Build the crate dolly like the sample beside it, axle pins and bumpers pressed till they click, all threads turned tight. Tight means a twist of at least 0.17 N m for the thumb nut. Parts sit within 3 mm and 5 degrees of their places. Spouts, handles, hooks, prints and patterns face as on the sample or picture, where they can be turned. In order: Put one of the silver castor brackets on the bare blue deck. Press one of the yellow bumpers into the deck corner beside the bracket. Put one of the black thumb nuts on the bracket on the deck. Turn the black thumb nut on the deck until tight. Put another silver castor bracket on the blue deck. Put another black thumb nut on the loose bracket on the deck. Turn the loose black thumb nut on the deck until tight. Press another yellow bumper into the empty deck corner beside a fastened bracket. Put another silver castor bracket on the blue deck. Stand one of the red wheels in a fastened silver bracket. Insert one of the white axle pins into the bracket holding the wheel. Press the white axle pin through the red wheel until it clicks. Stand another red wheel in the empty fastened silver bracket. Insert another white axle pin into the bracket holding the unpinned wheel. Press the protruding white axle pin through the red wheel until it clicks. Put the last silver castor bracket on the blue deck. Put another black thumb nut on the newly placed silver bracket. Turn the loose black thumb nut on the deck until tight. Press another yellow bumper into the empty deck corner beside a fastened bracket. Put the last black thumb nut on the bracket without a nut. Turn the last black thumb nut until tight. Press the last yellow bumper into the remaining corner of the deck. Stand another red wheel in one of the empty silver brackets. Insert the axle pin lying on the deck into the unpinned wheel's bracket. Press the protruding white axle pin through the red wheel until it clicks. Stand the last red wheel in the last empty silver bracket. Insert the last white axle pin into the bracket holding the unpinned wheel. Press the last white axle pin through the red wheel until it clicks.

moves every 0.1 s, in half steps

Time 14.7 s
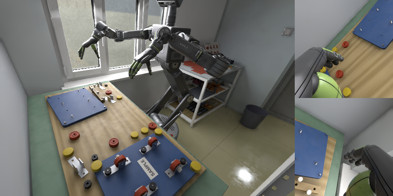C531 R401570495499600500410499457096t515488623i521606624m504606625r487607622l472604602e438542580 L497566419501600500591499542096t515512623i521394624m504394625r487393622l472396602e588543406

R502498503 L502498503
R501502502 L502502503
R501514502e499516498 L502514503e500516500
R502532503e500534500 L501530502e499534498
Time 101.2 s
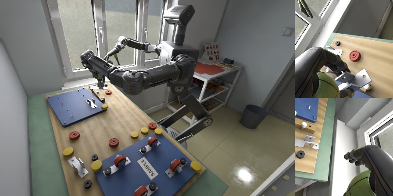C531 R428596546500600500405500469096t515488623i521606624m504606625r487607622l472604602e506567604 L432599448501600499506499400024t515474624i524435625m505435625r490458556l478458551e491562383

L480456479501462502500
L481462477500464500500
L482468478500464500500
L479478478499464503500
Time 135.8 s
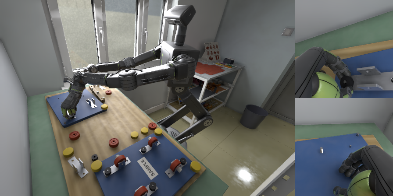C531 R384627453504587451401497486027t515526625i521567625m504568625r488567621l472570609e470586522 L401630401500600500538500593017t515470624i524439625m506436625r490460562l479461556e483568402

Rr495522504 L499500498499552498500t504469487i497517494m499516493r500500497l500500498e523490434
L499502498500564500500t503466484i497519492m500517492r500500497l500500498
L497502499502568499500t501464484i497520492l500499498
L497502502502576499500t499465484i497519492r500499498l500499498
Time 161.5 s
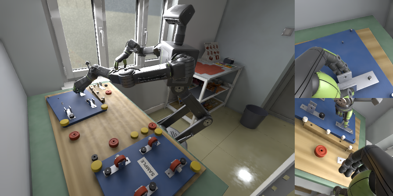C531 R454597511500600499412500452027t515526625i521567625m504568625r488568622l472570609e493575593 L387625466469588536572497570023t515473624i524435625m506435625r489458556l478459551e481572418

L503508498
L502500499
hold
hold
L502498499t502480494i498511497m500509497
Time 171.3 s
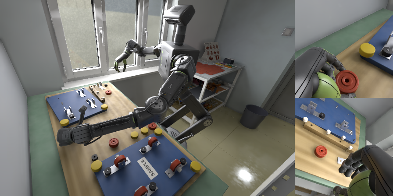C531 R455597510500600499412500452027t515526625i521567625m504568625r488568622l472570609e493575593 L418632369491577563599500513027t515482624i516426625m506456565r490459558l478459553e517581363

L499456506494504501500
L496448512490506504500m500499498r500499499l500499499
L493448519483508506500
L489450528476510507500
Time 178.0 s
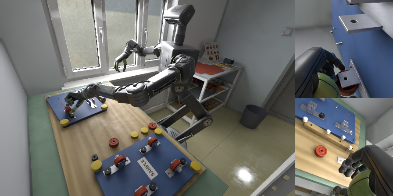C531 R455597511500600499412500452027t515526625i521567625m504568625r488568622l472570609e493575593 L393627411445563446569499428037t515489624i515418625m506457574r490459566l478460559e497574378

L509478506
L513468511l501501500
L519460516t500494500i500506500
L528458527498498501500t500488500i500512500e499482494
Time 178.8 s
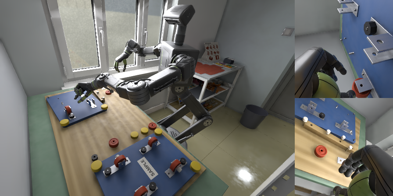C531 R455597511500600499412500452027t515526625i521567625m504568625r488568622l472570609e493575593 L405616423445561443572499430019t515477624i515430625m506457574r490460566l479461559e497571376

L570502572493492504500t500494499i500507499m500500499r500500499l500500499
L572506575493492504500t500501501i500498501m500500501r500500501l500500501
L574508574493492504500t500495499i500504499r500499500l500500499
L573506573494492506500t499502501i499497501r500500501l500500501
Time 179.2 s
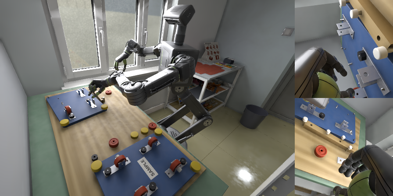C531 R455597511500600499412500452027t515526625i521567625m504568625r488568622l472570609e493575593 L419616437446557438575499434015t515475624i516432625m506457573r490460566l479461559e494576384

L569506570494492506500
L562506563493492504500e477522561
L554504554495494503500t500501500e481516556
L542502542497494502500
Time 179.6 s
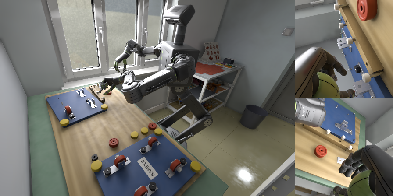C531 R454597511500600499412500452027t515526625i521567625m504568625r488568622l472570609e493575593 L434618453448551432579499438018t515476625i515430626m506457574r490460566l479461560e489582396

L531502528
L517500513498498501500
hold
hold
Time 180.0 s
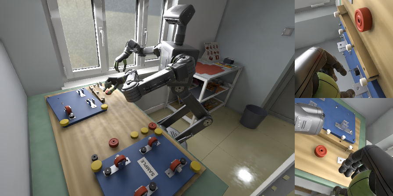C531 R455597511500600499412500452027t515526625i521567625m504568625r488568622l472570609e493575593 L438618457448550430580499440018t515476624i515430626m506457574r490460566l479461560e488584400

hold
L499506494502500499500
L495512489
L492520484503500498500
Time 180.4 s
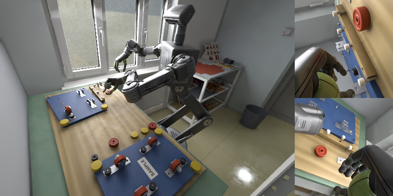C531 R455597511500600499412500452027t515526625i521567625m504568625r488568622l472570609e493575593 L438620456449551431580499440018t515476624i515430626m506457574r490460566l479461560e489584399

L490526480
L487528480503502501500
L490524483503502501500
L494518487
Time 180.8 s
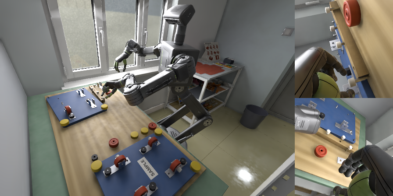C531 R454597511500600499412500452027t515526625i521567625m504568625r488568622l472570609e493575593 L435626452449553432580499439018t515476624i515430626m506457574r490460566l479461560e491586396

L496512490
L500506496
L501500497
hold
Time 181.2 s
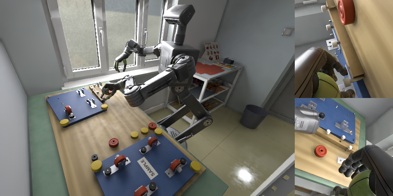C531 R454597511500600499412500452027t515526625i521567625m504568625r488568622l472570609e493575593 L434628451449553432580499439018t515476624i515430626m506457574r490460566l479461560e492587395

Lt500494500i500507500
L502498499
Lt500495500i501508500
Lt500495500i501508500
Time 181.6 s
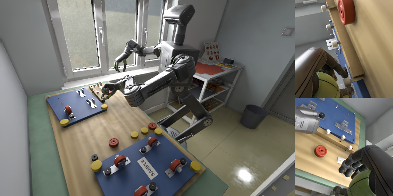C531 R455597511500600499412500452027t515526625i521567625m504568625r488568622l472570609e493575593 L434628451449553432580499439009t515471624i515437626m506457574r490460566l479461560e492587395

Lt500496500i501507500
Lt500498500i501506500
Lt501496499i501506498r500500499l500500499
Lt501491497i501510496m500500498r500500497l500500498
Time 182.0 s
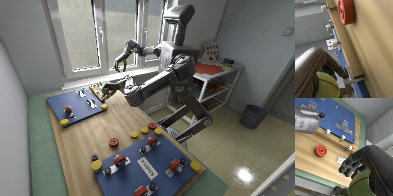C531 R455597511500600499412500452027t515526625i521567625m504568625r488568622l472570609e493575593 L434628451449553432580499439006t515470625i516441627m506457574r490460566l479461560e492587395

Lt502487496i502512495m500500497l501500497
Lt501487496m500500497r500500497
Lm500500497r500500497l501499497
Lt501489497m500500497r500500497
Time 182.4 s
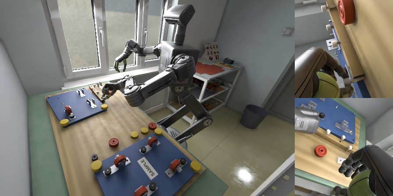C531 R455597511500600499412500452027t515526625i521567625m504568625r488568622l472570609e493575593 L434628451449553432580499439005t515469624i516442626m506457570r490460562l479460556e492587395

Lm500500497r500500497l500500498
R501498497 L502496499m500500497r500500497l500500498
R492502486498504501500 L502488499
R481506472496508500500 L502476499m500500497r500499498l500499498e492484498
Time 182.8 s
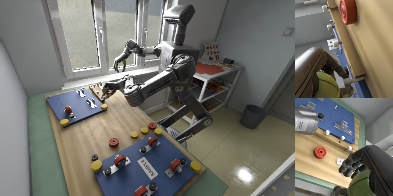C531 R454597510500600498411499454027t515526625i521567625m504568625r488568622l472570609e492576592 L434627451449553432579499439005t515469624i516442626m506456567r491460559l479460553e492587395

R471510457493514500500 L501464497
R462512446490520499500 L501456494m500500497r499499498l500499498
R452516433486522499500 L504444488503500498500
R444520424484526500500 L505434478506498494500
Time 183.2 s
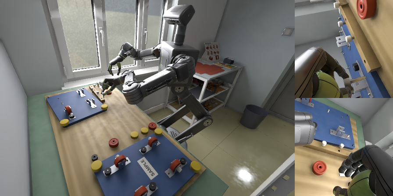C531 R445600498500600490406497466027t515526625i521567625m504568625r488568622l472570609e484582581 L434618450449554433579499439005t515469624i516442626m506456564r490459557l478459551e490582393

R441520419484528500500 L507432465509498492500m500499499r500498499l500499499
R443520418484528500500 L508436453515498491500e518462445
R443520418482528502500 L508444436520498487500e532460429
R441520419482528502500 L509456427521498485500
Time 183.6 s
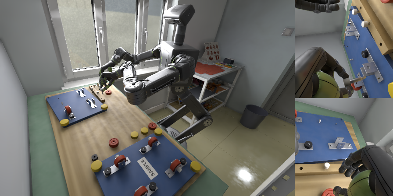C531 R431605480498598478401494486027t515526625i521567625m504568625r488568622l472570609e477589563 L435605441454564438580500440005t515469624i516442626m507455563r490457556l478458551e494574381

R441522419481528500500 L511478423523498484500
R441522419481528500500 L512500424523498484500
R439522420482530502500 L512524427521498485500
R440520422484530500500 L510544435519498486500t502488497
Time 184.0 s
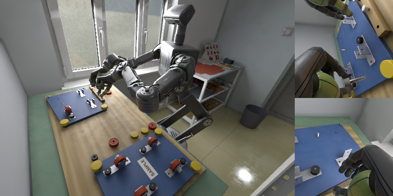C531 R416610460492593465401495511027t515526625i521567625m504568625r488568622l472570609e473593544 L438607423465580451581500442005t515469624i516442626m507455563r490457556l478458550e508572366

R442520421482528502500 L507560446516498488500
R441520423482528502500e495492412 L506568456513498490500
R448520434484526500500 L506564468509500492500
R456514443487522501500 L505552478507500496500
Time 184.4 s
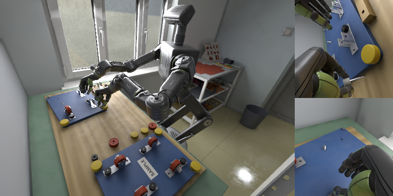C531 R404615443485589457405498530027t515526625i521567625m504568625r488568622l472570609e472592525 L440621414472587459582499442005t515469624i516442626m507455563r490457556l478458550e518575359

R467510457489516502500e499478444 L504536488505500497500e515504493
R478506471491512501500e495474465 L502526496
R487500487e496482482 L500518500
R496498498 L501518502497500502500
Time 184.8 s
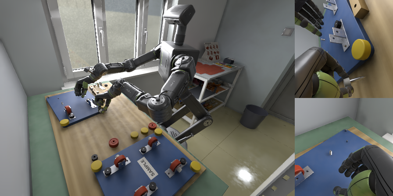C531 R399616437482587454407500537027t515526625i521567625m504568625r488568622l472570609e472587516 L440627413473588460582499442005t515469624i516442626m507455563r490457556l478458550e520576359

L498518497489500509500
L495520491481500514500
L495524491475500517500
L496526493474500518500
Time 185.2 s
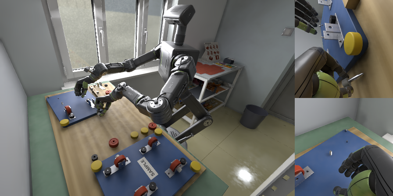C531 R399616437481587454407500537027t515526625i521567625m504568625r488568622l472570609e472587516 L438632410464577448582500442005t515469624i516442626m507455563r490457556l478458550e520580360

L498524497477500516500
L500520500482500513500
L501510502490500506500
L501500502
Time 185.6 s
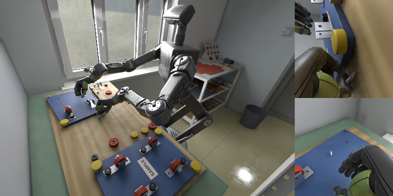C531 R399616437481587454407500537027t515526625i521567625m504568625r488568622l472570609e472587516 L437635409458569440582499442005t515469624i516442626m507455563r490457556l478458550e520585363

L501486502498500501500t503492498i501507498
L499474503t503495499i500504499m500500501r500500501l501500501
L493460500501500502500m500500502r500500502l501501502
L483446496504502500500t501494498m500500503r500501502
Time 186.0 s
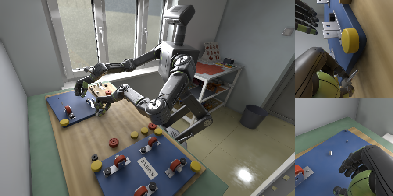C531 R399616437481587454407500537027t515526625i521567625m504568625r488568622l472570609e472587516 L436629409458569441582500442006t517469625i516441626m507455564r490457557l479459552e519583362

L474430492507504500500r500501502l500501502e493460488
L464418491508504502500e490454487
L452414490511506503500
L442418486514508503500
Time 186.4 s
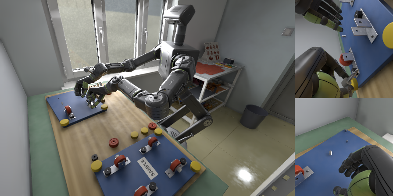C531 R399616437481587454407500537027t515526625i521567625m504568625r488568622l472570609e472587516 L427613407455572448579505439006t517469624i516441626m507455566r490458559l478459553e517574360

L433428482517508504500t499495499m500501501
L425442480517508504500i501506498
L417460480519510505500
L412478479522512505500t500493498i501507498m500500499
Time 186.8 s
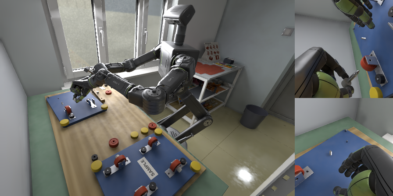C531 R399616437481587454407500537027t515526625i521567625m504568625r488568622l472570609e472587516 L409603403450578462574516435006t516469624i516442626m507456567r490458559l478459553e513569361

L409500478522512505500t501491498i501508498m500499498r500499499l500500499
L412522479520512506500t501490497i502509497r500499498l500499499e460498531
L420536481518510506500t501489497i502510496m500499498l500499498e459502537
L430544482515508505500t501488497i502511496r500499498e454524547
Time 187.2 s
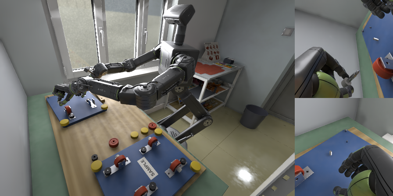C531 R399616437481587454407500537027t515526625i521567625m504568625r488568622l472570609e472587516 L390608399445580478569528433005t516469624i516442626m507455564r490457557l478459552e505568367

L441556487515508505500m500500498e459546556
L452566490512506504500
L465564496509504504500
L480554503507504503500
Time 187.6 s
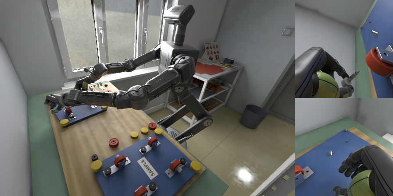C531 R399616437481587454407500537027t515526625i521567625m504568625r488568622l472570609e472587516 L380621397442581488565536433005t516468624i516442626m507455563r490457556l478458551e497578380

L494542506
L505528509500502500500
L507514507
hold
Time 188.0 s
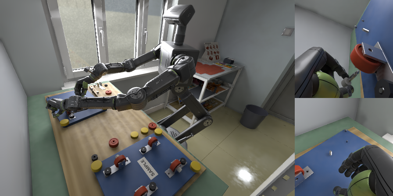C531 R399616437481587454407500537027t515526625i521567625m504568625r488568622l472570609e472587516 L379627397442581489564537433005t516468624i516442626m507455563r490457556l478458551e496583385

hold
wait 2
L503494505
R500498504 L504494507
L503494505
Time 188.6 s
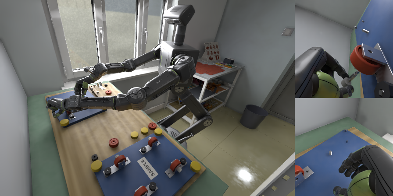C531 R399616437481587454407500537027t515526625i521567625m504568625r488568622l472570609e472587516 L379626398442581489564537433005t516468624i516442626m507455563r490457556l478458551e496583384

hold
hold
hold
R502508503 L504496502502502496500
R502520503e499500503 L505496504507504493500
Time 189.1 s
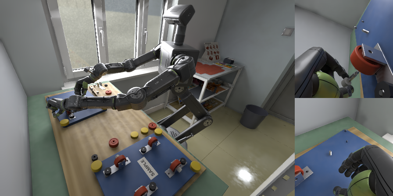C531 R399616437481587454407500537027t515526625i521567625m504568625r488568622l472570609e472588516 L379626398442581489564537433005t516468624i516442626m507455563r490457556l478458551e495583385

R502534503e498498504 L506494506512508488500
R501540502e503504501 L507494507514510484500
R502540503e507510496 L508494509513508487500
R502534503e503504498 L511496510511506491500
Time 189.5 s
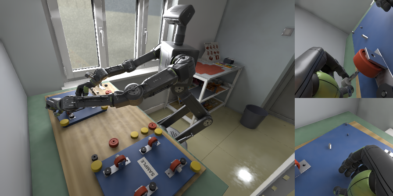C531 R399624438481587454407500537027t515526625i521567625m504568625r488568622l472570609e472589517 L380626399450586500564537432005t516468624i516442626m507455563r490457556l478458551e492580389

R503524501e499498498 L512496509
R504522502e499498498 L512496509
R504526502499502498500e502502496 L511498507499500498500
R503528501r499502502 L510500508
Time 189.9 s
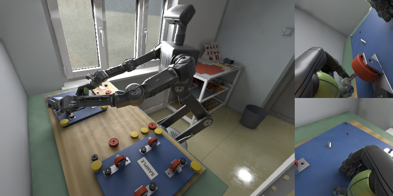C531 R399627438480586454407498537027t515526625i521567625m504568625r489566620l472570609e472587517 L383626401452588504563537432005t516468624i516442626m507455563r490457556l478458551e493580388

R506528501 L509500511
Rr498503503 L508500509
Rr498504503 L507500507
L504498507
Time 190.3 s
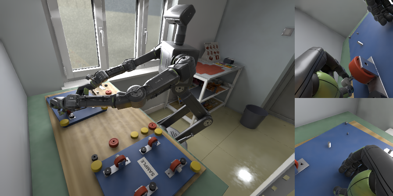C531 R398628438479586454407497537027t515526625i521567625m504568625r489565619l472570609e472587517 L385626403453588504564537432005t516468624i516442626m507455563r490457556l478458551e495581385

Rr497505504 L503498505
hold
Rr497505504
Rr497506505
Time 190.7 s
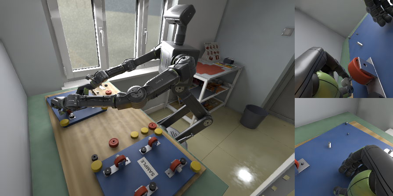C531 R398627438479587454407497537027t515526625i521567625m504568625r488565620l472570609e472587517 L385626403453588504564537432005t515468624i516442626m507455563r490457556l478458551e495582385

Rr496507505 Lt502485495i502515494m500500501
Rr496508505 L502498503t504472488i505528487m500500502r500501501l501500501
L504498507t506460478i509539476m500500501
Rr497509504 L508498509t506460478i509540475r499500500
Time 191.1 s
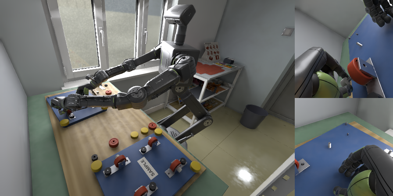C531 R398627438479587455407497537027t515526625i521567625m504568625r487565621l472570609e472587517 L385626403453588504564537432003t515466624i516442625m507455564r490458557l479459552e495582384

L509498511m500500499l500500499
Rr497510505 L511498514i509541474
Rr497511505 L513498518i510542473
Rr497512505 L511496519
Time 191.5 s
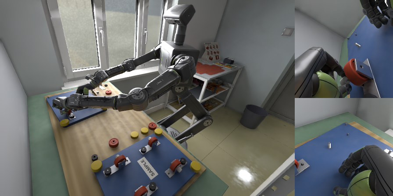C531 R398627438479587455407497537027t515526625i521567625m504568625r487565621l472570609e471587517 L387627405453588503564537433002t513464623i516440626m507455563r490457557l478459551e497582382

L509494515
R506532501r497513504 L507494512
L506494510
Rr497514504 L501494506t509464480i510544473r500499499
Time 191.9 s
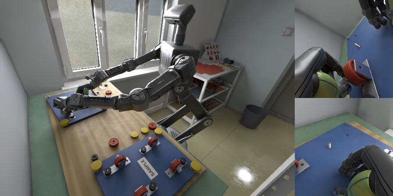C531 R398627438479587455407497537027t515526625i521567625m504568625r487565621l472570609e472587517 L387627405453588503564537433002t513464623i515440626m507455563r490457557l478459551e498583381

Rr497515504 L497494502
L497494502
Rr498515504
hold
hold
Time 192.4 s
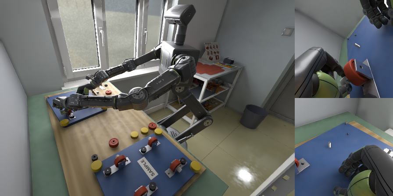C531 R399627438479587455407497537027t515526625i521567625m504568625r488567621l472570609e472587516 L387627404453588503564537432002t514464623i516440626m507455563r490457556l478458551e497582383

R504520502r497515505 Lt504480492i505524490
R504508502 Lt499500500i500501500
R502490503 Lt500502500i500498500
R500470507496498498500 Lt500503500i499496500
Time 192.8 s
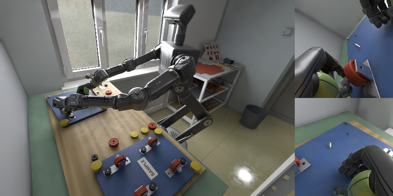C531 R399625438481587455407499538027t515526625i521567625m504568625r486578626l472570609e471587517 L386626405453588504564537432006t514468623i515438626m507455563r490457556l478458551e497582383

R502452518500494500500r498508500 Lt501509500i500490499m500500502r500501502l500501501
R508440528503490501500r502492497 L503492501t501523500i500477498m500501505r500502506l501503503
R514446545507484500500r503488496 L504484502t501526500i500476499m500501504r500501504l501502505
R515454559512478500500r502489497e484480566 L504474502t500518501i500484500m500501507r500503504
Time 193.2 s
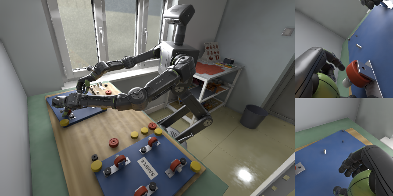C531 R401615445485589457404497529027t515526625i521567625m504568625r487571622l472570609e469584525 L386625405453588504564537432040t515491624i515415625m507456568r490458561l479461555e497582382

R516462572517474501500e487478578 L504468502500498500500t500507501m499500506r500502504l500500502
R519468580519470500500e493478584 L504464502502496499500m499500505r500501505l500500502
R521472584519468500500e498480585 L504464502502490496500
R519470585519468500500e502474583 L502464503504482495500m500500501l501500502
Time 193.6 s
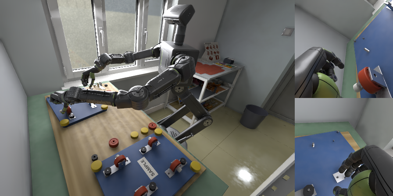C531 R405609462492594467400494506027t515526625i521567625m504568625r487568622l472570609e467579543 L386618405454589502568537437045t515494625i515412625m506457574r490460566l478461557e498578379

R522472585519468500500 L504476507505476492500e501466483
R522472585520468502500 L504482507505472490500l500500502e494456487
R522472585520468502500 L503488505507468489500e496462493
R519472585521468499500 L503490505510466489500l500500501
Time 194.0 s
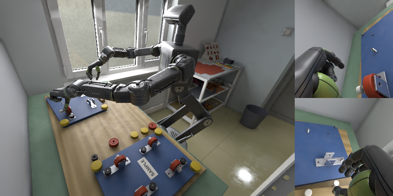C531 R410603482497598481402494482027t515526625i521567625m504568625r487568622l472570609e470574561 L387615405461592497583533455045t515494625i515412625m506457574r490460566l478461559e498570375

R519472585521468499500 L504492507510466489500
R521474581519468500500 L505494504508466490500
R519476573517472501500 L505496504508466490500
R517480562514476501500 L505496504509466488500
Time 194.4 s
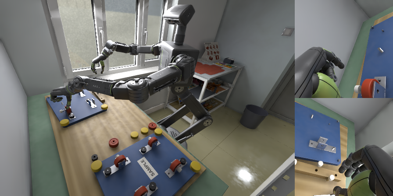C531 R413598499499600495408497460027t515526625i521567625m504568625r487568622l472570609e475568574 L388614406470595494593529479045t515494625i515412625m506457574r490460566l478461559e497568376

R513484548512482500500 L502496503509466488500
R509488534509488499500 L501496502508466490500
R506492517504494500500 L504498502508468490500e482492520
L506498501507468489500
